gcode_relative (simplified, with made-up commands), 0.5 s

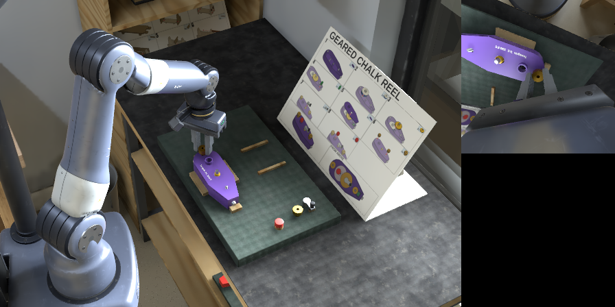R 381 270 87, 0 0 -100, -79 61 0, 22. Base. Camera 206 -934 1273, 14 69 -71, 98 -20 0

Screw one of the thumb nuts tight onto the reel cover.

G91 G1 X0.6 Y0.2 Z-0.6 A0.0 B0.0 C50.3 S36.6
